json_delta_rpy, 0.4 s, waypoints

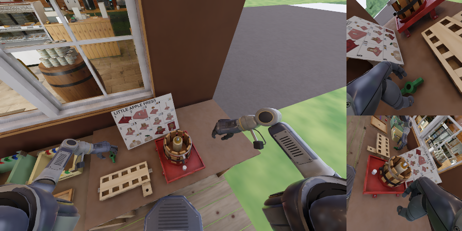R 408 -245 271, 10 -2 -99, 26 97 0, 14, tips 15 26 124, 15 67 125, 7 43 74, -10 40 66, -22 39 60. L 419 411 52, 0 0 -100, -51 86 0, 55, tips 15 -12 124, 24 -82 125, 6 -83 125, -10 -40 66, -22 -39 60. Base. Camera 111 -1 801, 65 -2 -76, -2 -100 0

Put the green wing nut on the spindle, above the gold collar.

{"right": {"position": {"x": -0.1, "y": -0.2, "z": 0.0}, "thumb": {"thumb_x": -0.1, "thumb_y": -0.2, "thumb_z": 0.4}, "index": {"index_x": 0.0, "index_y": 0.5, "index_z": -0.2}, "middle": {"middle_x": -0.1, "middle_y": 0.7, "middle_z": -0.4}, "ring": {"ring_x": -0.1, "ring_y": 0.0, "ring_z": -0.5}, "little": {"little_x": 0.2, "little_y": 0.0, "little_z": 0.1}}, "left": {"position": {"x": 3.1, "y": 1.0, "z": -7.0}, "rotation": {"roll": 0.6, "pitch": 0.0, "yaw": 0.7}, "grip": 0.47, "thumb": {"thumb_x": 0.0, "thumb_y": -6.0, "thumb_z": 0.0}, "index": {"index_x": 0.0, "index_y": 5.0, "index_z": 0.0}, "middle": {"middle_x": 0.0, "middle_y": 5.0, "middle_z": 0.0}, "ring": {"ring_x": -0.5, "ring_y": 0.1, "ring_z": -0.2}, "little": {"little_x": 0.7, "little_y": 0.1, "little_z": -0.2}}}
